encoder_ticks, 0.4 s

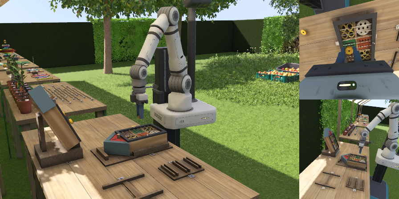R joints 59 11 131 0 38 -154, 249 -319 158, 0 0 -100, 100 8 0, 25. Torso joints 496. Base. Camera 1554 -736 594, -91 33 -25, 35 94 -2
2724,2177,3538,2049,2480,294,25,496,0,0,2048

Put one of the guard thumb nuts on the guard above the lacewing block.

2789,2205,3531,2044,2459,166,0,496,0,0,2048
